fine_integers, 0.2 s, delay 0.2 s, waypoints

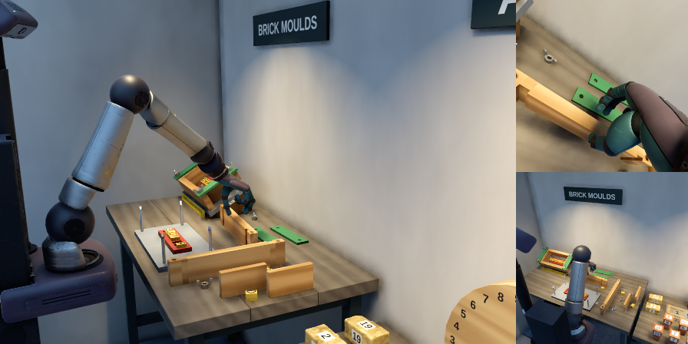R 591 163 93, 0 0 -100, 99 -13 0, 38, tips 15 20 124, 24 73 125, 6 74 125, -10 40 66, -21 39 60. Base. Camera -68 -1269 575, 45 87 -22, 89 -46 -2
59128,16333,9342,23627,20679,-74,3832,1515,2034,12419,2361,7338,12520,642,7395,12521,-972,4028,6610,-2121,3945,5956,0,0,0

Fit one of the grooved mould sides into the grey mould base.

59119,16421,8647,23610,20783,25,3557,1515,2334,12419,2362,7238,12520,640,7382,12568,-977,3986,6538,-2098,3945,5966,6,91,2
